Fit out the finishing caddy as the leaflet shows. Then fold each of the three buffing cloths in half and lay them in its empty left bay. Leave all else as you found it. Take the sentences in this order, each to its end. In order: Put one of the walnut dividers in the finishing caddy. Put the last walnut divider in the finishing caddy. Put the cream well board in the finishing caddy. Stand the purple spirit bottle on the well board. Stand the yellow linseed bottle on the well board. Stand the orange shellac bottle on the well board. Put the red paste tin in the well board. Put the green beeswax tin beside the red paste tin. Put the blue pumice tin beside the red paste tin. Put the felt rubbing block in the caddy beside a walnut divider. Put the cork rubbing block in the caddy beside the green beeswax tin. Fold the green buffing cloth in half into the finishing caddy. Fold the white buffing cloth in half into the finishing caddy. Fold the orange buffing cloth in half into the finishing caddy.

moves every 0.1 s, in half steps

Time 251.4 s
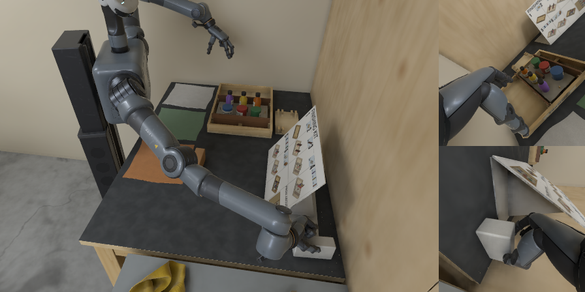C540 R574695373581557488515501599021t515520623i526569625m506544567r487540559e469647410 L500644610499600500407499537096t517513622i529395624m506393624r487460567e392574624

Rt505519496i498481494m500500497r500501498
Rt505518497i498482495
Ri499483495m500501498r500501499
Rt504517497
Rr500501499
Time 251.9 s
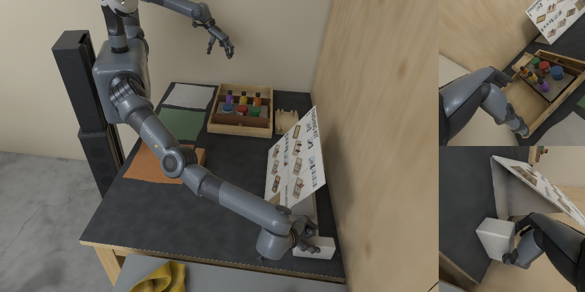C540 R574695373581557488515501599021t516519623i526569625m506545564r487542557e469647410 L500644610499600500407499537096t517513622i529395624m506393624r487460567e392574624

hold
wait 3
R498492499
R496486500
R492480499
R488478497
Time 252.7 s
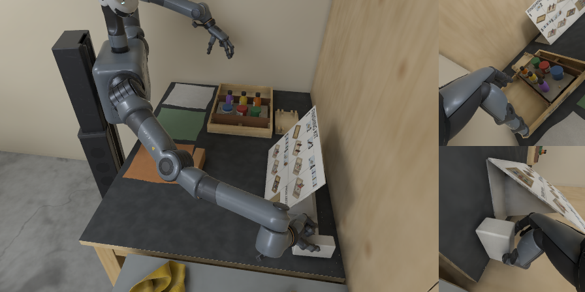C540 R574693373581557488515501599022t516519623i526569625m506545563r486543556e466649409 L500644610499600500407499537096t517513622i529395624m506393624r487460567e392574624

R479478497500498500500
R472484499502498501500
R468490499504498500500
R466490498
R467492496502496501500e463506486
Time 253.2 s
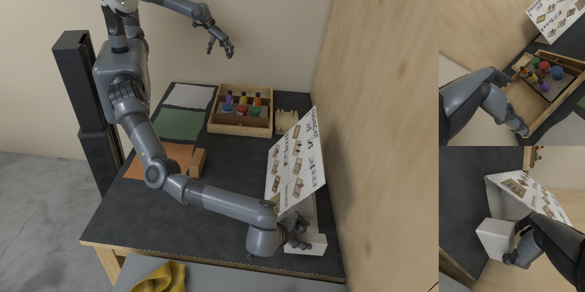C540 R565689373581558490513499599022t516519623i526569625m506545563r486543556e456655405 L500644610499600500407499537096t517513622i529395624m506393624r487460567e392574624

R470492498
R474492499
R478494499502498501500
R485496500
R490496498t505518497i499484496
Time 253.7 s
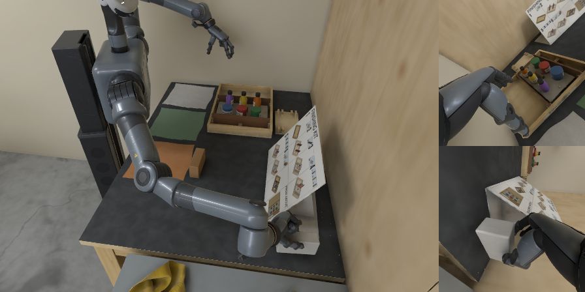C540 R560687372581558492511498599022t516519623i526569625m506545563r486543556e449656402 L500644610499600500407499537096t517513622i529395624m506393624r487460567e392574624

hold
hold
Rt503516497
Rt502515497
Rt502514497i498484496
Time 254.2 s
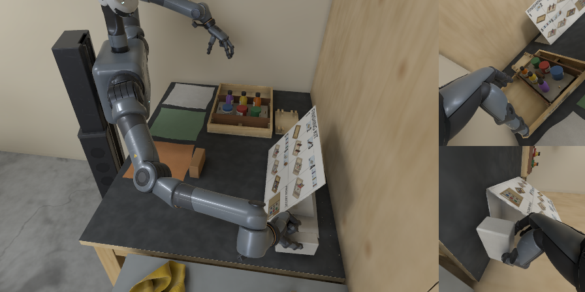C540 R559687372581559492511498599022t517519624i526570625m506545563r486543556e449656402 L500644610499600500407499537096t517513622i529395624m506393624r487460567e392574624

Ri498485496
Rt503513497
Ri499486496
Rt503515497i499485496
Rt502517497i498484495
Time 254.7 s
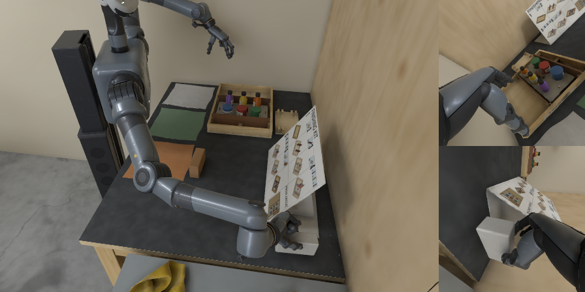C540 R559687372581559492511498599022t518519623i526570625m506545563r486543556e449656402 L500644610499600500407499537096t517513622i529395624m506393624r487460567e392574624

Rt502520496i498482494
hold
Rt503521496i498481495
Rt504521496
Ri498481494
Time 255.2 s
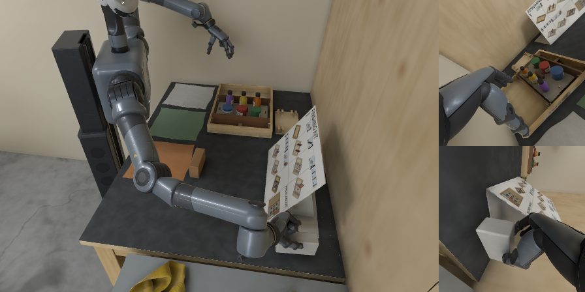C540 R559687372581559492511498599021t516520623i526570625m506545563r486543556e449656402 L500644610499600500407499537096t517513622i529395624m506393624r487460567e392574624

Rt504518496
Rt504515497i498483495
Rt504514498i499485496
Ri499486496
Rt503514498
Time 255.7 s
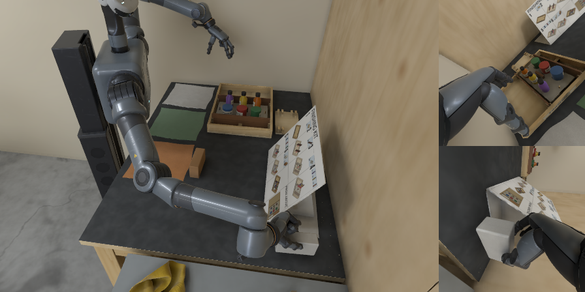C540 R559687372581559492511498599022t517519624i526570625m506545563r486543556e449656402 L500644610499600500407499537096t517513622i529395624m506393624r487460567e392574624

hold
Rt502516497
hold
hold
hold
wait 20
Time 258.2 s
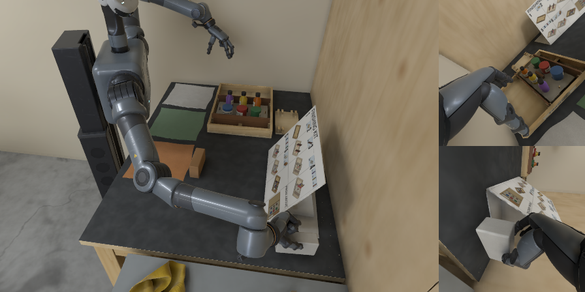C540 R559687372581559492511498599022t517519623i526570625m506545563r486543556e449656402 L500644610499600500407499537096t517513622i529395624m506393624r487460567e392574624

R490498502
R479496504
R464494506
R456492507
R441490509
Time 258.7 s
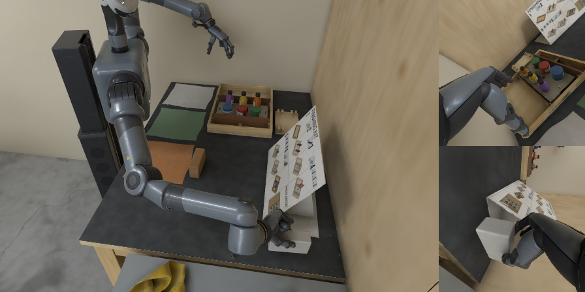C540 R554687373581559492511498599022t517519623i526570625m506545563r486543556e440659401 L500644610499600500407499537096t517513622i529395624m506393624r487460567e392574624

R432488509
R427488512
R428488514
R434488517e429508503
R440488522
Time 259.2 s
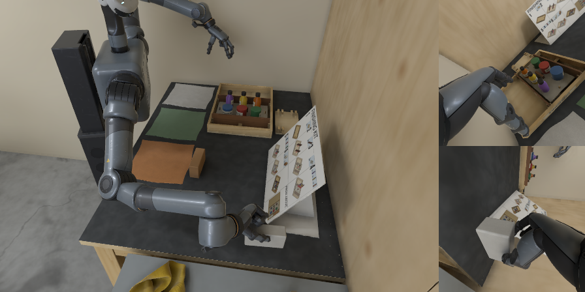C540 R533683376581558492512498599022t517519623i526570625m506545563r486543556e419664401 L500644610499600500407499537096t517513622i529395624m506393624r487460567e393574624

R449490530
R458490536
R469490541500502500500
R476492549
R487492555
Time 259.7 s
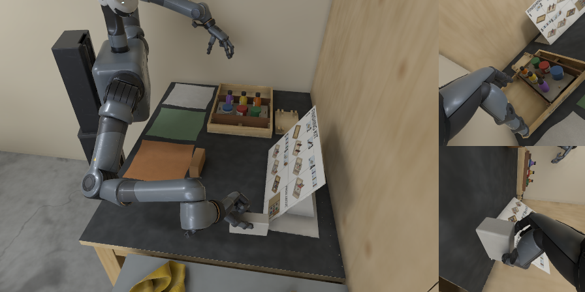C540 R523681385581558491512499599022t517519623i526570625m506545563r486543556e405666404 L500644610499600500407499537096t517513622i529395624m506393624r487460567e393574624

R495492561
R503494567
R512494573500500500500e486502507
R513494574e490500502
R514494576500502500500
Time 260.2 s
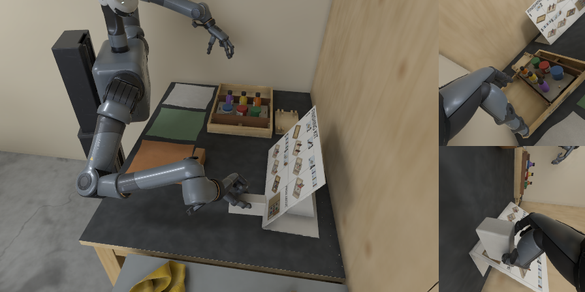C540 R524679405580559490513499599022t517519623i526570625m506545563r486543556e401668407 L500644610499600500407499537096t517513622i529395624m506393624r487460567e392574624

R514494576
R514494576
R514494576500500500500
R514494576
R514494576
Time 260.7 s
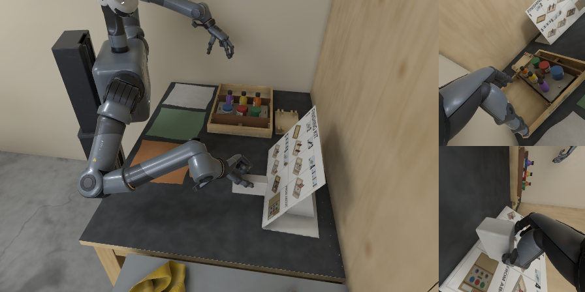C540 R527678424580559489514499599022t517519623i526570625m506545563r486543556e402669408 L500644610499600500407499537096t517513622i529395624m506393624r487460567e392574624

R514494576498500499500
R513494576498502499500
R513494576
R511494575
R508494576500500500500
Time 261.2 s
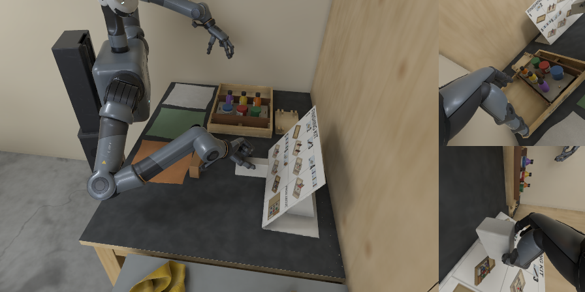C540 R531676447580558488515500599022t517519623i526570625m506545563r486543556e408672409 L500644610499600500407499537096t517513622i529395624m506393624r487460567e392574624

R504496576e529526524
R502496575
R498496574
R495498575500500500500
R494498574
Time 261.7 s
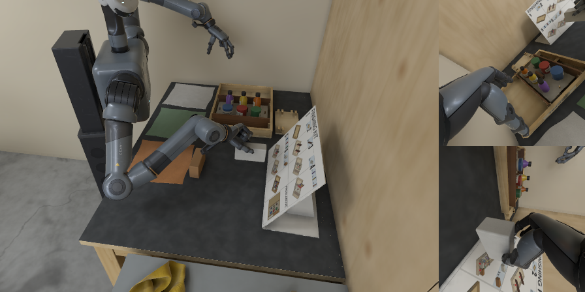C540 R531675467580559488516500599022t517519623i526570625m506545563r486543556e416679415 L500644610499600500407499537096t517513622i529395624m506393624r487460567e392574624

R491498575e525528537
R487500575500500500500
R483500573
R481500573
R479500572
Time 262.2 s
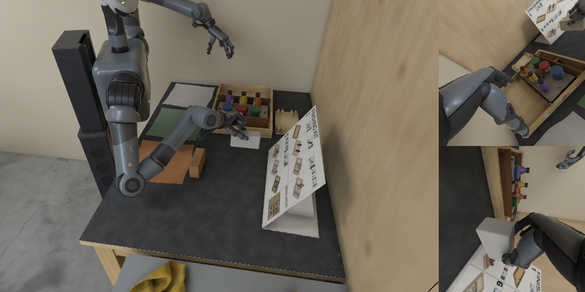C540 R527675487580558487516500599022t517519623i526570625m506545563r486543556e422685425 L500644610499600500407499537096t517513622i529395624m506393624r487460567e392574624

R477502573e510522546
R474502574
R470502572
R470502572
R471502570
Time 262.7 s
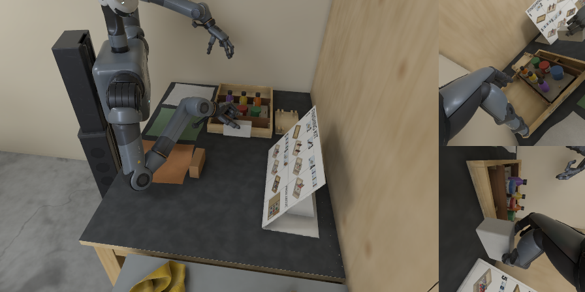C540 R520676505580558487516500599022t517519623i526570625m506545563r486543556e424690437 L500644610499600500407499537096t517513622i529395624m506393624r487460567e392574624

R470502572
R470502572
R469502570e502510549
R474502565e501508548
R476502559e518502530
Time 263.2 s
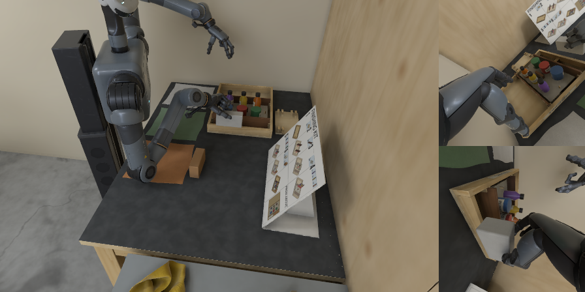C540 R512677526580559487516500599022t517519623i526570625m506545563r486543556e425693450 L500644610499600500407499537096t517513622i529395624m506393624r487460567e392574624

R477502551e535498509
R481502544e541496501
R486502536e539494500
R489500530e525494507
R490500522
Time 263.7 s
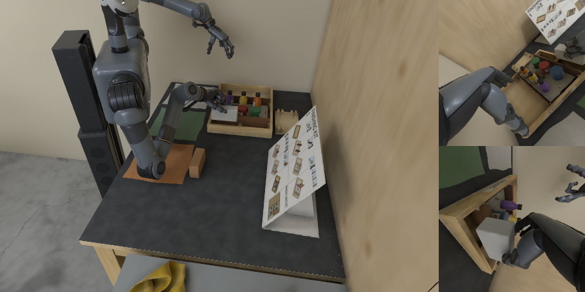C540 R507677537580559487516500599022t517519623i526570625m506545563r486543556e434692452 L500644610499600500407499537096t517513622i529395624m506393624r487460567e392574624

R492500514
R497500507
R499500502
R500500500498500499500
hold
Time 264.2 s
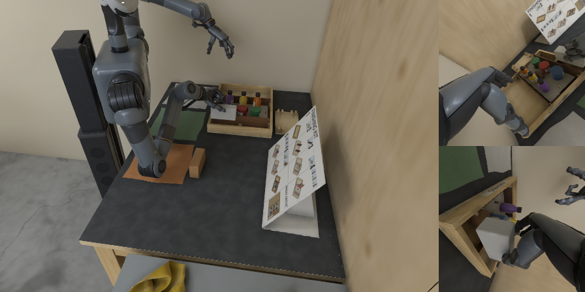C540 R506678539580558487516500599022t517519623i526570625m506545563r486543556e435692453 L500644610499600500407499537096t517513622i529395624m506393624r487460567e392574624

hold
hold
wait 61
R501500498
R503504499
R504506500502502501500
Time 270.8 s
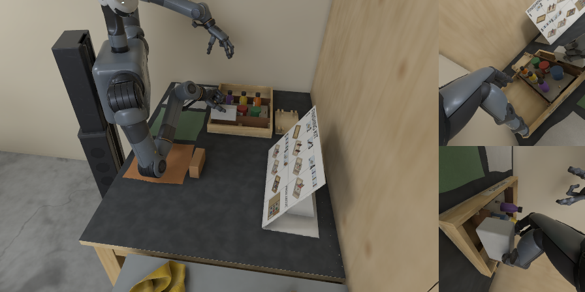C540 R506678539580558487516500599022t517519623i526570625m506545563r486543556e435692453 L500644610499600500407499537096t517513622i529395624m506393624r487460567e392574624

R504508500
R504508500
R504508500
R503508499502502501500
R503510499
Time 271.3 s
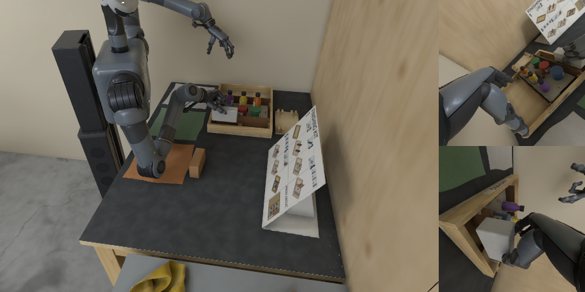C540 R507681539580559486518499598022t517519623i526570625m506545563r486543556e434692453 L500644610499600500407499537096t517513622i529395624m506393624r487460567e392574624

R503510499
R501510498
R500510500
R500510500
R500510500
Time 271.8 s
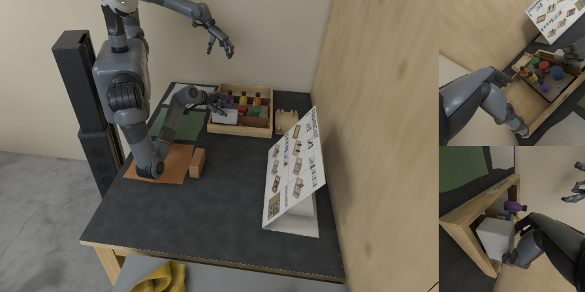C540 R508683539579559486518499598022t517519623i526570625m506545563r486543556e433692452 L500644610499600500407499537096t517513622i529395624m506393624r487460567e392574624

R498510499
R498510499
R500510500
R500510500
R500510500
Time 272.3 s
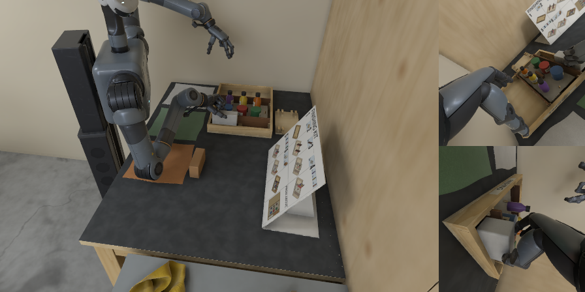C540 R508686539579559486518499598022t517519623i526570625m506545563r486543556e432692450 L500644610499600500407499537096t517513622i529395624m506393624r487460567e392574624

R500510500
R498508499
R498508499
R500508500
R500506500
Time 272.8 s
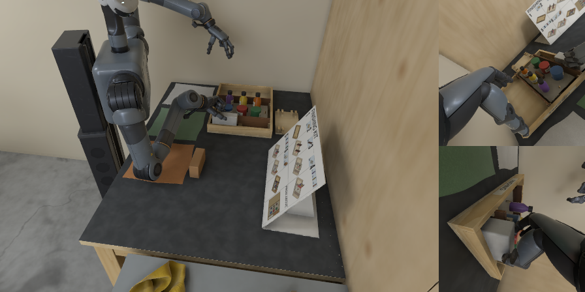C540 R508689539580559486518499598022t517519623i526570625m506545563r486543556e431692450 L500644610499600500407499537096t517513622i529395624m506393624r487460567e392574624

R500504500
hold
hold
R500500500t502517496i499486496
hold
hold
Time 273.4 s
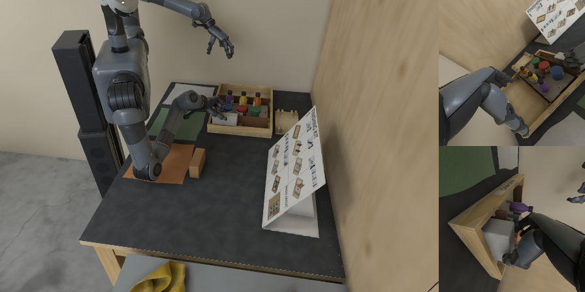C540 R508689539580559486518499598022t516519623i526570625m506545563r486543556e431692449 L500644610499600500407499537096t517513622i529395624m506393624r487460567e392574624

Rt503516497i499485496
hold
hold
Rt504518497i499484496
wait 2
Rt503517497
Rt503515497i499485496
Ri499486496
Rt503514497
Ri499487497
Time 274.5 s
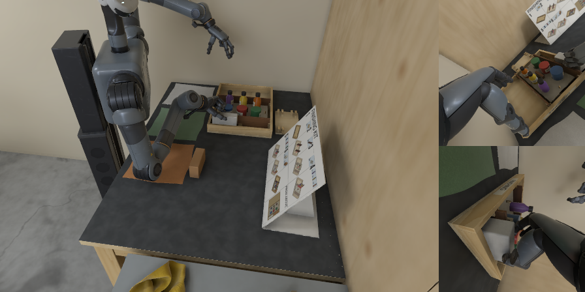C540 R508689539580559486518499598022t516519623i526569625m506545563r486543556e431692449 L500644610499600500407499537096t517513622i529395624m506393624r487460567e392574624

Rt503515497
Rt503518497i499485496
Rt503517497
Rt501508499i499493498
Rt500499500i500500501
Rt500499500i500501500
Rt500499500i500502500
R500500500t500499500i500503500
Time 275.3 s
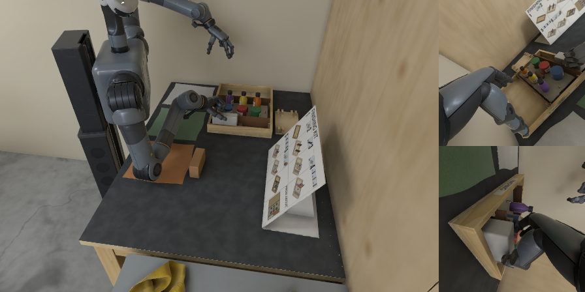C540 R508689539580559486518499598025t516516623i526570625m506545563r486543556e431692449 L500644610499600500407499537096t517513622i529395624m506393624r487460567e392574624

Rt500498500i500505500
Rt501495500i501510500m500499505r500499504
Ri501511500m500498507r500497506
Rt500499500i501511500m500499508r500498508
Rt500502500i501510500m500500506
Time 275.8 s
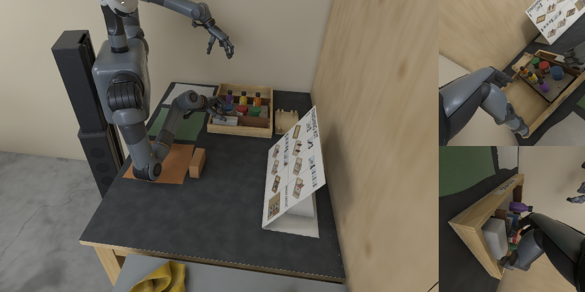C540 R508688539580559486518499598031t517512623i526575625m506543570r487540562e431692449 L500644610499600500407499537096t517513622i529395624m506393624r487460567e392574624

R501502503i501510500m500501504r500500504
Rm500500503r500500503
Ri500501500m500500502
R500498500i500496500
Ri500494500
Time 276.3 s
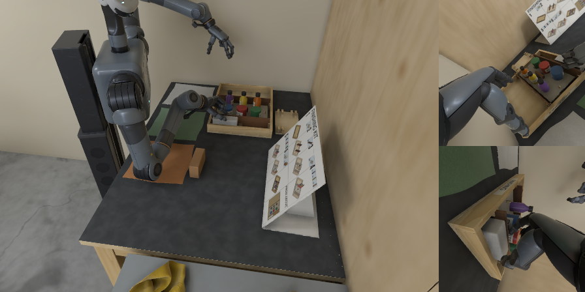C540 R508689539579559486518499598033t517514623i527583625m506544575r487540567e431692449 L500644610499600500407499537096t517513622i529395624m506393624r487460567e392574624

hold
hold
hold
hold
hold
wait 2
